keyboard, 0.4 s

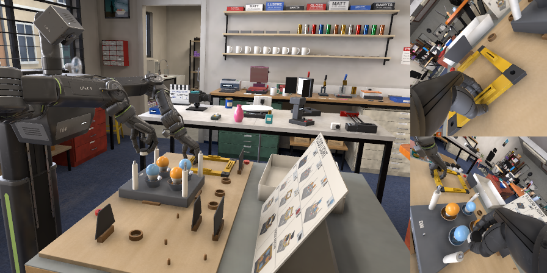R -187 299 941, 0 100 -1, 96 1 27, 19, tips 13 22 104, 19 53 105, 5 54 105, -9 36 47, -18 35 43. L -51 452 1269, 0 100 0, -97 0 26, 20, tips 13 -24 105, 19 -57 105, 4 -57 105, -9 -36 47, -18 -35 43. Base. Camera 476, 1 26 97, 100 -3 0

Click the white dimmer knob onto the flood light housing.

R> a29 f33 w56 x15 L> x15
